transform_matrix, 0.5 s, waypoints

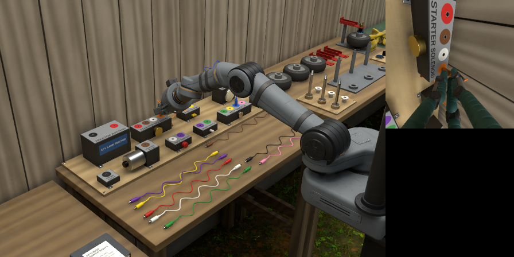R 817 114 98, 75 -20 -63, 53 76 39, 9. Base. Camera -401 1159 937, 61 -61 -50, -70 -71 1
matrix: -0.398 0.527 0.751 0.817 0.623 0.756 -0.201 0.114 -0.673 0.388 -0.629 0.098; gripper: 0.009
base: 0.000 0.000 0.000

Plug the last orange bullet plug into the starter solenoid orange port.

matrix: -0.401 0.530 0.747 0.815 0.624 0.755 -0.200 0.114 -0.670 0.386 -0.633 0.076; gripper: 0.000
base: 0.000 0.000 -0.001
